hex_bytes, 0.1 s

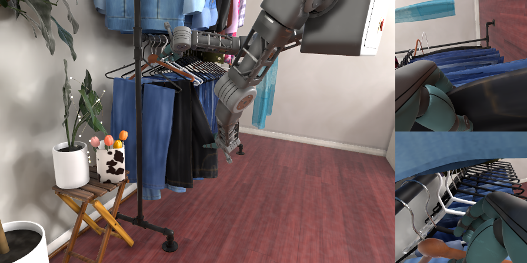R -160 72 1321, -72 55 42, 47 -5 88, 33, tips 15 23 124, 24 71 125, 6 71 125, -10 40 66. L 72 468 1259, -72 45 53, -53 14 -83, 1, tips 15 -34 126, 22 -50 126, 5 -49 125, -12 -47 121. Base. Camera 1027, 2 30 95, 100 -5 0

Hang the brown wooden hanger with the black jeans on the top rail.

82E7FC86B8057E57FCA67800800800800800800800800800800800800800800800800800800FFF800800800800800800800800800800800800800800800
